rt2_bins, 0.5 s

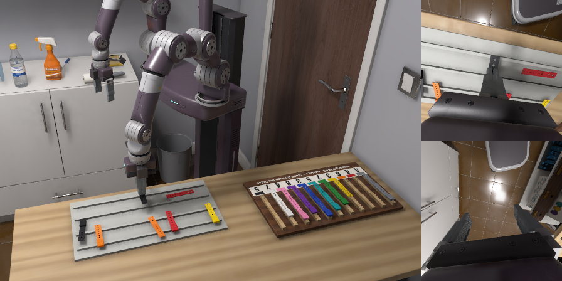R 308 -203 178, 0 0 -100, 0 100 0, 94. L 458 298 62, 1 0 -100, -93 38 -1, 2. Base. Camera 1026 1266 950, -57 -63 -53, -76 65 3

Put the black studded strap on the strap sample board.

0 128 128 128 128 128 128 0 56 192 131 128 128 128 255 128 128 128
